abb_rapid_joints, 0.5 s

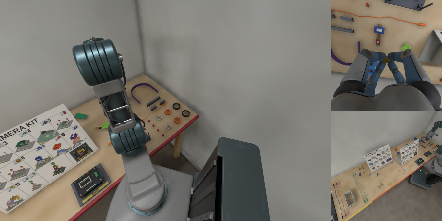R joints 51 -2 5 113 0 62 -72, 382 -377 188, 0 0 -100, 92 39 0, 15, tips 0 -17 157, 17 0 157, 0 17 157, -17 0 157. Torso joints 583. Base. Head -74 50. Camera -39 89 751, 17 -62 -77, -96 -27 0
MoveAbsJ [50.6,-1.9,5.1,113.0,0.3,61.7,-71.8], vmax, fine, tool0;
g_MoveTo 14.6;
Set_thumb [0.0,-17.1,156.9];
Set_index [16.5,0.0,156.8];
Set_middle [0.0,16.5,157.1];
Set_ring [-17.1,0.0,157.1];
Set_torso [583.4];
Set_base [0.0,0.0,0.0];
Set_head [-74.4,50.3];

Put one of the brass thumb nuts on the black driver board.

MoveAbsJ [53.7,-3.7,1.6,117.1,-0.1,61.4,-83.5], vmax, fine, tool0;
g_MoveTo 0.0;
Set_thumb [0.0,-11.4,154.2];
Set_index [9.4,-1.0,153.8];
Set_middle [-1.0,9.3,153.9];
Set_ring [-9.1,-1.0,153.7];
